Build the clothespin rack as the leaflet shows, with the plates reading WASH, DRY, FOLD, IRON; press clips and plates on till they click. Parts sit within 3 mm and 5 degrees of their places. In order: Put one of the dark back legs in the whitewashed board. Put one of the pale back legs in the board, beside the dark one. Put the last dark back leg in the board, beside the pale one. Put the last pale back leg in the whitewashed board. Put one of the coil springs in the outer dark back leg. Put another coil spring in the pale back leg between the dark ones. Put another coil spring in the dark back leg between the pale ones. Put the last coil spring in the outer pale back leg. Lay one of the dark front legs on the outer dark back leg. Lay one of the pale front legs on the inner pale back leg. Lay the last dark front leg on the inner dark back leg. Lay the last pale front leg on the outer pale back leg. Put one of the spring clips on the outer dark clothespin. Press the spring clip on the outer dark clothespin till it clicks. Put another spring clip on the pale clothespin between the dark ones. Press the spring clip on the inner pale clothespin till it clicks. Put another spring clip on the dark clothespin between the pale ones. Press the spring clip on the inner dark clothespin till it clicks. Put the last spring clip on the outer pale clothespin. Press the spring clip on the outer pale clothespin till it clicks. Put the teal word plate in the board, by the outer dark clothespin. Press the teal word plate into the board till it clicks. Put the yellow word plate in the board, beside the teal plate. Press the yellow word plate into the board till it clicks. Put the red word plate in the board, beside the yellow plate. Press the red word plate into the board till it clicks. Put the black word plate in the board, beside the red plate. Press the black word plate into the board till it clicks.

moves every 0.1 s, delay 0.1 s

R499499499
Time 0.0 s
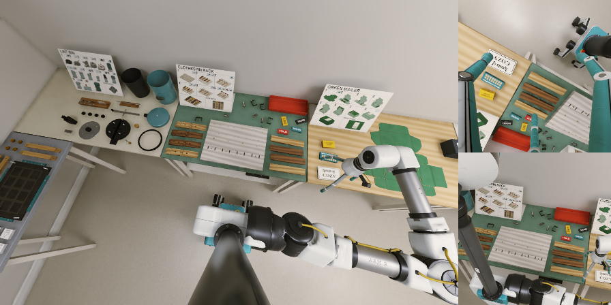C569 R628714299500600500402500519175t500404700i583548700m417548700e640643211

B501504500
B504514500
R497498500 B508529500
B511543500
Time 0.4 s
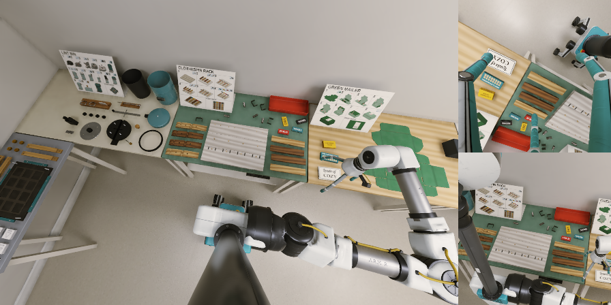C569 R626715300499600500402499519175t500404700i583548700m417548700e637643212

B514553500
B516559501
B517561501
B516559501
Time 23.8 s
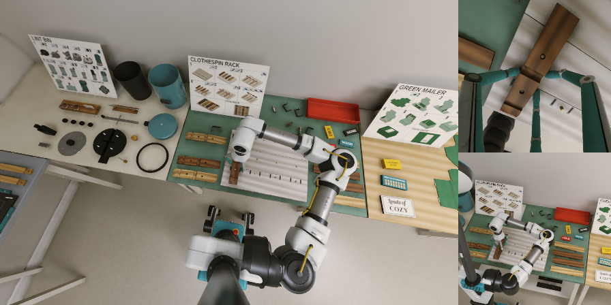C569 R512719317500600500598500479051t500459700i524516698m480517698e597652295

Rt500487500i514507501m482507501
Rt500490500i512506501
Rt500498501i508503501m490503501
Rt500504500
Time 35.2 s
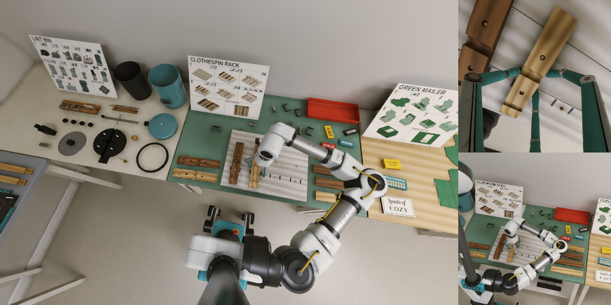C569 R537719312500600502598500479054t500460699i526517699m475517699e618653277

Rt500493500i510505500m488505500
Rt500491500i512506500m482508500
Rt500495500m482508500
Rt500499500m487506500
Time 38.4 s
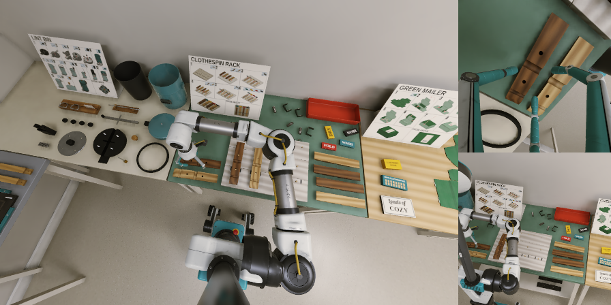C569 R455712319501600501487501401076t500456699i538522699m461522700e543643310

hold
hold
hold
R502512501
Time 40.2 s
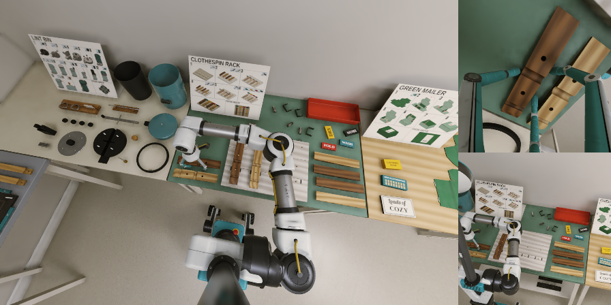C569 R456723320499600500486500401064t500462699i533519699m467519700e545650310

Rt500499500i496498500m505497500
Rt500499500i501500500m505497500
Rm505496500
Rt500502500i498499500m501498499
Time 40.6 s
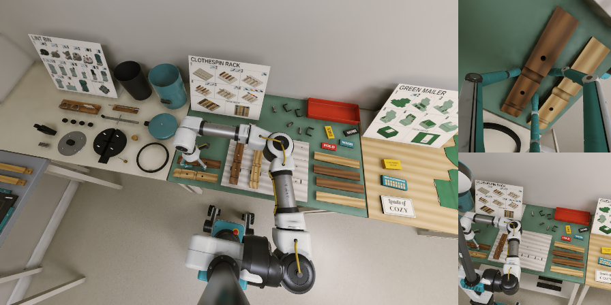C569 R456723320499600500486500401059t500462699i531518700m471518700e545650310

Rt500507499i492495499m505495498
Rt500511498i486492497m510493497
Rt500511498i489493497m511492497
Rt500513498i493493498m509491498
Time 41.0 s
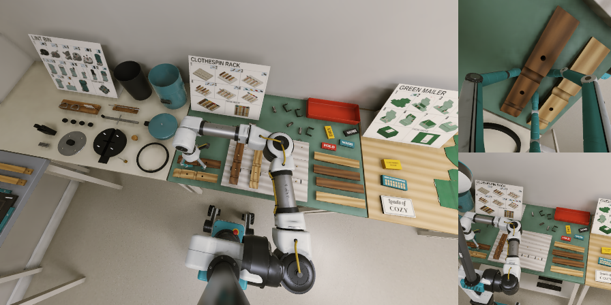C569 R456723320499600500486500401053t500463699i526517699m475516699e545650310

Rt500512498i499492499m504491498
Rm502491499
Ri500491500m501490499
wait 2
R500483499i501491499m500489499
R503467499501498500500
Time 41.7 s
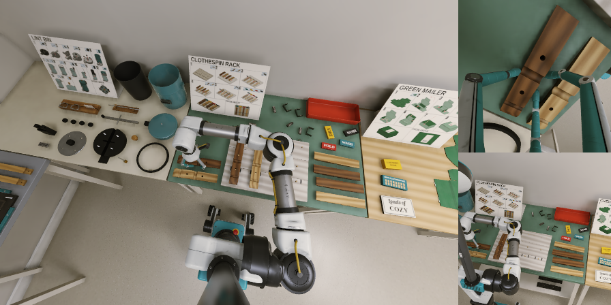C569 R456723320500600500486500401048t500463699i522516699m479515699e545650310

R519455497501492500500
R539456494500484499500
R561468493500476499500
R576482491500470500500
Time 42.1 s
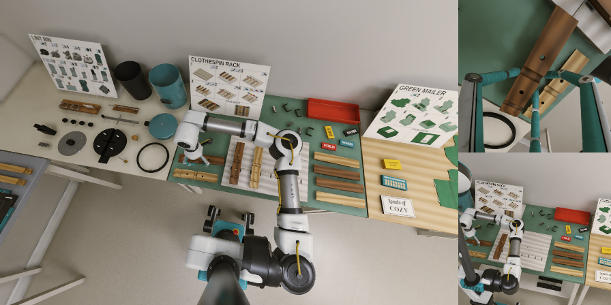C569 R464711319500600501496501400048t500462699i523515698m479515699e550644310

R584492490500467500500
R587497489500466500500
R587498489500465499500
R586499488500465499500
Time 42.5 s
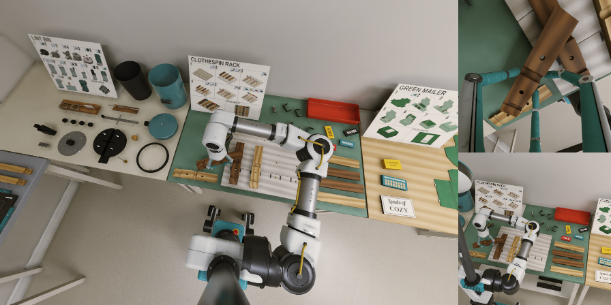C569 R493708316499600501537502407048t500462699i523515698m479514699e582644303

R586499489499465499500
R586499489499465499500
R586499489499465499500e573508445
R585499489500465499500e569507439
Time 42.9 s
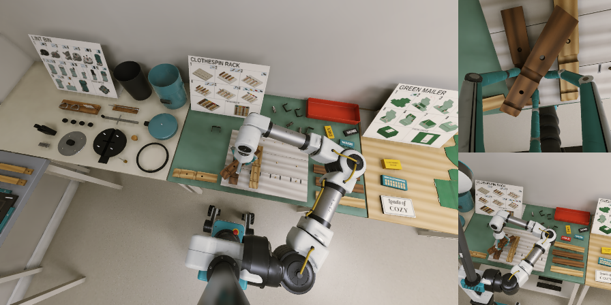C569 R518708313498600501566501425048t500462699i523515698m479514699e601646292

R585499489500465499500e565506433
R585499489500465499500
R581501490500467499500
R573504491500470499500
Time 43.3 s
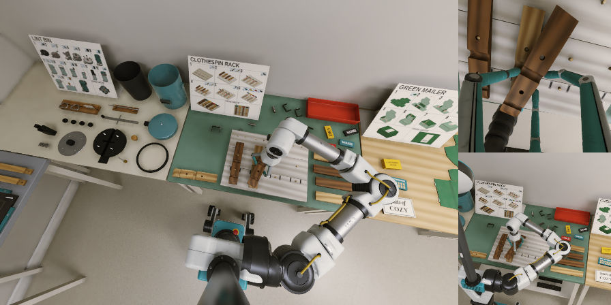C569 R545708309498600500590502456048t500462699i523515698m479514699e622649272

R553512493500477499500
R533518495500485499500
R515515497
hold
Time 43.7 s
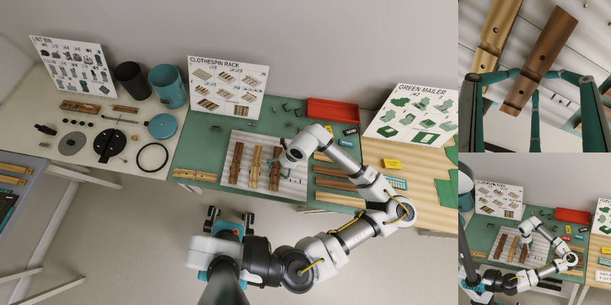C569 R562712308498600500598502479048t500462699i523515698m479514699e632652255

hold
R499499499500500499500
hold
hold
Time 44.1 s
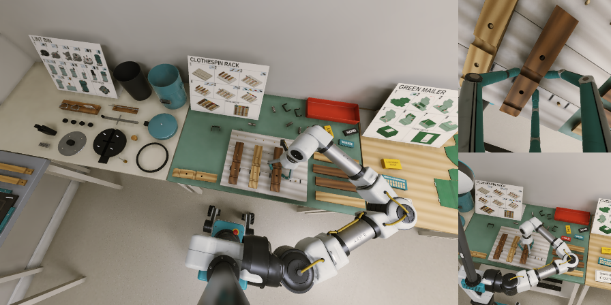C569 R563714307499600500598501480048t500462699i523515698m479514699e632653253

R498500499
R498502499500500499500
R498504499500500498500
R498504499
R498505499
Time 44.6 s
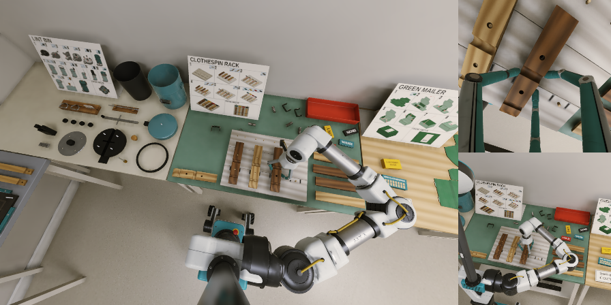C569 R563714307500600500598500480048t500462699i523515698m479514699e632653254

R498505499
R499505499
R499505499
R499505499
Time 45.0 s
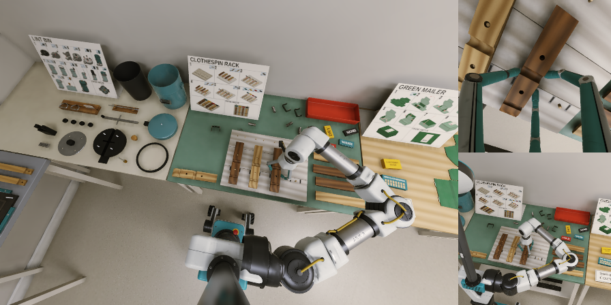C569 R563716307501600500598499480048t500462699i523515698m479514699e632654254

R499505499
R499505499
R499504499
R499504499
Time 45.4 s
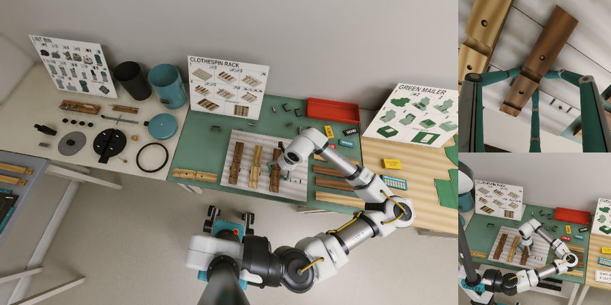C569 R563718307501600500598499480048t500462699i523515698m479515699e632655254

R499499499
hold
hold
hold
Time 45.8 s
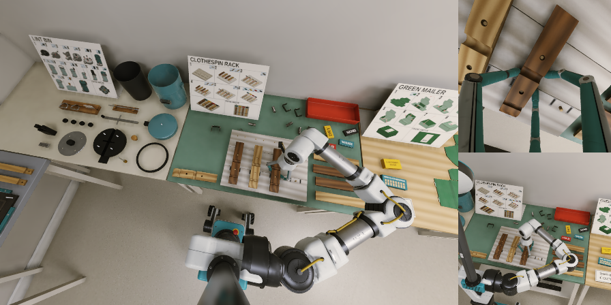C569 R563718307501600500598499480048t500462699i523515699m479515699e632655254

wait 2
Rt500512498i501494500m501494499
Rt500505499i500497500m500497500
Rt500499500i501500500m499500500
R499499500t500499500i501500500
Rt500499500i502501500m498501500
Rt500498500i503501500m497501500
Rt500496500i505502500m494502500
Rt500490500i513506500m484507500
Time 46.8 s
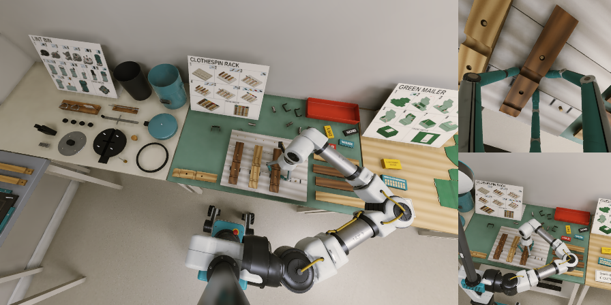C569 R563719307501600500598499480054t500459699i525517699m476516699e632655254

Rt500492500i513506501m485507501
Rt500497500i510505501
Rt500502500
Rt500503500m499500500
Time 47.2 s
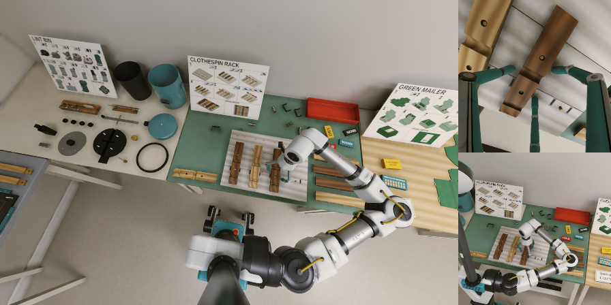C569 R563719307501600500598499480081t500451699i539523700m461524700e632655254

Ri501500500
hold
Rt500501500
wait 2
R497484499500501500500t500501500i498499500m502499500
R491470498500503500500t500508499i490494499m510494499
R471465498500511500500t500502500i499499500m501499500
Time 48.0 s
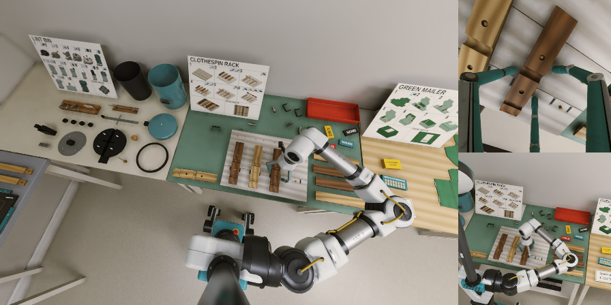C569 R563717307501600500598499480077t500454699i539523700m461523700e632654254

R448472496500519500500
R428483495500527500500e467489555
R418492494501530500500
R414496493501532500500
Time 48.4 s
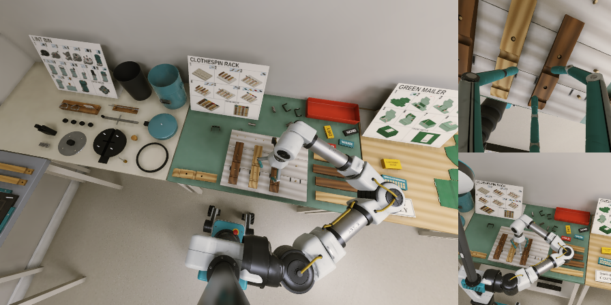C569 R547708307501600500591499460075t500456699i538522700m462522700e626651265

R413498493501533500500
R413499494500534501500
R414499494500534501500e432492553
R414499493500533501500e429490547
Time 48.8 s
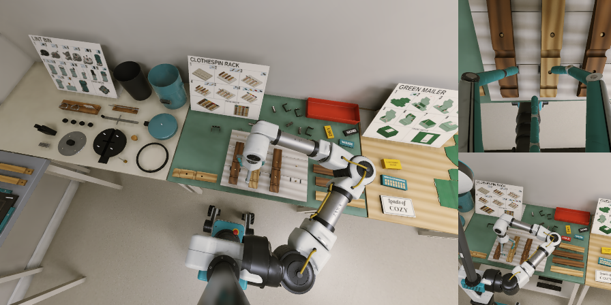C569 R520708305501600500571499430075t500456699i538522700m462522700e607648287

R414499493501533501500
R414499493501533501500
R414499493501533501500
R413499493501533501500
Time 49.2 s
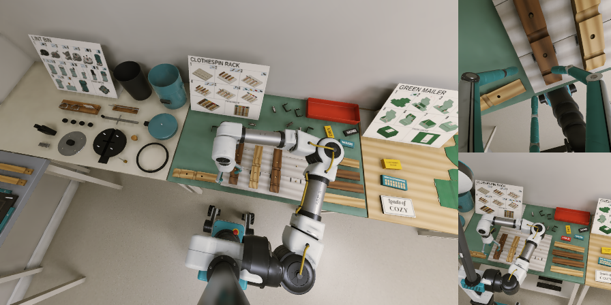C569 R493708303501600500541500409075t500456699i538522700m462522700e583644302

R414499493501533501500
R417500493501532501500
R422502494501530501500
R437509495500524501500
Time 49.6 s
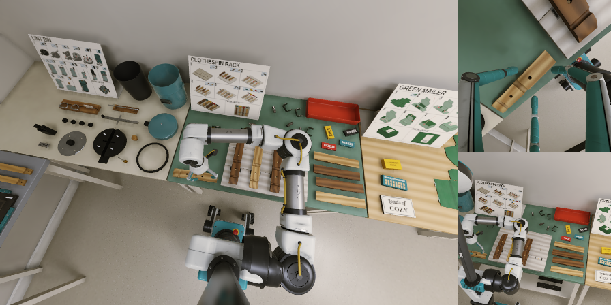C569 R466708302501600500505500400075t500456699i538522700m462522700e556641309

R455514496500518501500
R475513497
R488507499501505501500
R496502499
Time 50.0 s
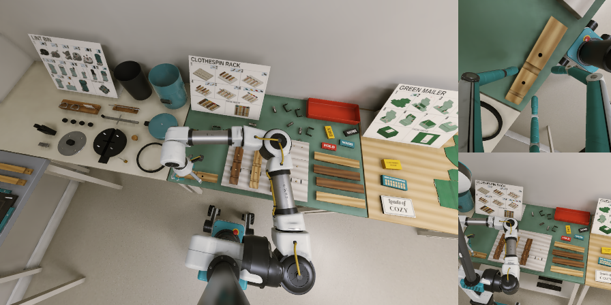C569 R452712301501600500485500401075t500456699i538522700m462522700e539642309

hold
hold
hold
hold
hold
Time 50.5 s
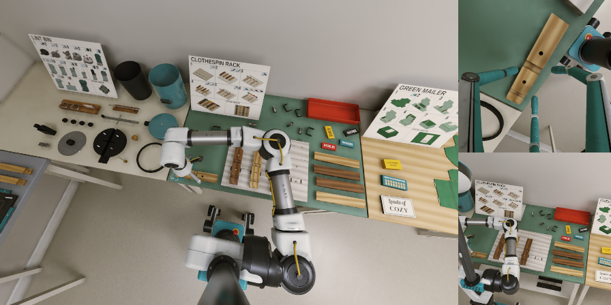C569 R451712301500600501485501401075t500456699i538522700m462522700e539642309

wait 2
R502513501
R503525502500500501500
R503533502
R502530501
